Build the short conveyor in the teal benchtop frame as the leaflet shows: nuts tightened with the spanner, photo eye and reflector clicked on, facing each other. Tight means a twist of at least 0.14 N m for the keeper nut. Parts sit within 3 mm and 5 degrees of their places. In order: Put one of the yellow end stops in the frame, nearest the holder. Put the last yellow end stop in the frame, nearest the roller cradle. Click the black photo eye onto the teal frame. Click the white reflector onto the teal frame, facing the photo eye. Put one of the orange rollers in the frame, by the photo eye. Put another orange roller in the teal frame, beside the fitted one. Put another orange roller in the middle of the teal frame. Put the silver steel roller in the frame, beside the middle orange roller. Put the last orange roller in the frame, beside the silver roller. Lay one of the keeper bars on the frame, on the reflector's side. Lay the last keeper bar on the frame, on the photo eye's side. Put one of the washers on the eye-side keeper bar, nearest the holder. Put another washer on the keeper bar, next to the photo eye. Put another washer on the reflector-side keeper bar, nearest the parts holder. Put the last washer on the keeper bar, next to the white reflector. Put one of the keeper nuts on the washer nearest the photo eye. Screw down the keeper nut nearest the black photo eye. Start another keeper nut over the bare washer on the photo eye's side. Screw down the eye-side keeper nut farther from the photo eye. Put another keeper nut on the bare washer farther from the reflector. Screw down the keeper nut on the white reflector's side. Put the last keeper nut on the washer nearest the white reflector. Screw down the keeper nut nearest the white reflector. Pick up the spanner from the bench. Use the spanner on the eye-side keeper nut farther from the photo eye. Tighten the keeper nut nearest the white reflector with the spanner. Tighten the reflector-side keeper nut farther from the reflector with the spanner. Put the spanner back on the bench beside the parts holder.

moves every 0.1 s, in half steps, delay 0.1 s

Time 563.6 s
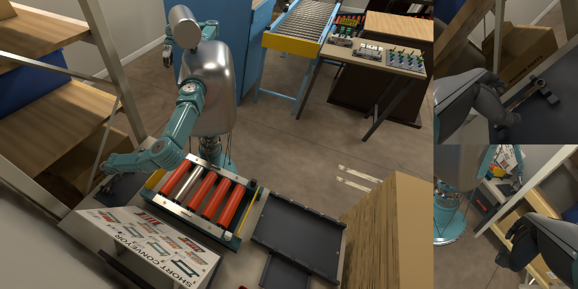C550 R419687588500600500469500405009t517530606i518564607m507544575e493639627 L374723388496600502590504457061t515489624i521411626m504415625e458642359

Lt500490500i500512500m500512500
Lt500491500i500512500m500512500
Lt500492500i500512500m500511500
Lt500497500i500511500m500505500
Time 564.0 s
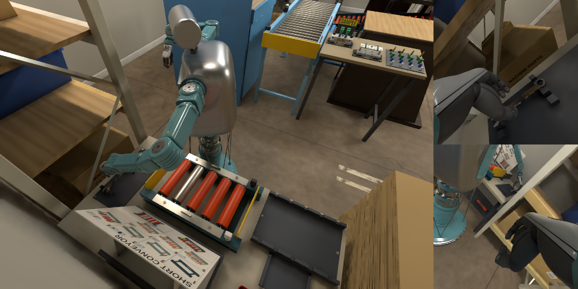C550 R419687588500600500469500405009t517530606i518564607m507544575e493639627 L374723388496600502590504457033t515477624i521426625m504430625e458642359

Lt500498500i500505500m500504500
Lt500501500i500501500m500501500
Lt500496499i500502499m500502499
Lt500498500i500502500m500501500
Lt500498500
